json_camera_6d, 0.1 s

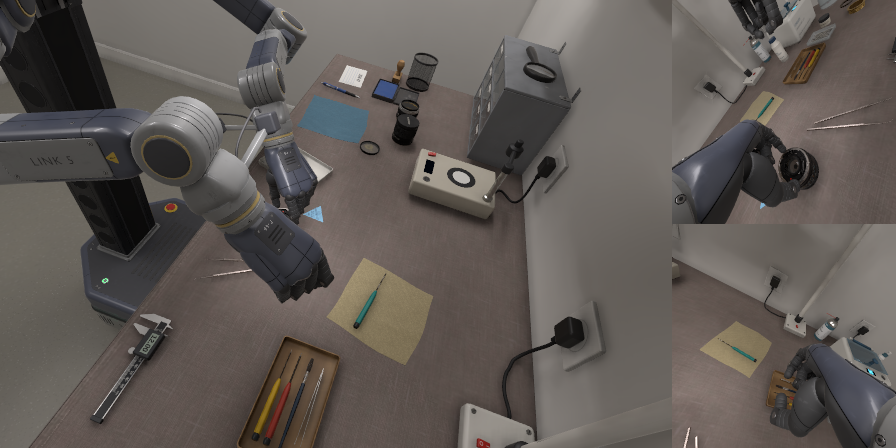R -60 71 504, -9 53 84, 87 45 -19, 13, tips 17 28 106, 18 67 108, 7 44 74, -10 41 66, -22 39 59. L -102 -22 717, -15 65 75, -59 -66 46, 28, tips 15 -17 124, 15 -76 125, 6 -43 71, -10 -40 62, -21 -39 57. Camera 596, 16 -64 -75
{"right": {"position": [-0.060, 0.071, 0.504], "rotation": [0.479, -0.718, 0.505, 0.873, 0.447, -0.194], "gripper": 0.013, "thumb": [0.017, 0.028, 0.106], "index": [0.018, 0.067, 0.108], "middle": [0.007, 0.044, 0.074], "ring": [-0.010, 0.041, 0.066], "little": [-0.022, 0.039, 0.059]}, "left": {"position": [-0.102, -0.022, 0.717], "rotation": [-0.792, 0.374, -0.482, -0.592, -0.663, 0.459], "gripper": 0.028, "thumb": [0.015, -0.017, 0.124], "index": [0.015, -0.076, 0.125], "middle": [0.006, -0.043, 0.071], "ring": [-0.010, -0.040, 0.062], "little": [-0.021, -0.039, 0.057]}}

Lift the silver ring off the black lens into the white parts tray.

{"right": {"position": [-0.060, 0.071, 0.504], "rotation": [0.479, -0.718, 0.505, 0.874, 0.446, -0.194], "gripper": 0.013, "thumb": [0.017, 0.027, 0.106], "index": [0.018, 0.067, 0.108], "middle": [0.007, 0.044, 0.073], "ring": [-0.010, 0.041, 0.065], "little": [-0.021, 0.040, 0.059]}, "left": {"position": [-0.102, -0.025, 0.712], "rotation": [-0.792, 0.371, -0.486, -0.591, -0.668, 0.452], "gripper": 0.032, "thumb": [0.015, -0.014, 0.124], "index": [0.015, -0.080, 0.125], "middle": [0.006, -0.043, 0.075], "ring": [-0.010, -0.041, 0.065], "little": [-0.021, -0.039, 0.059]}}
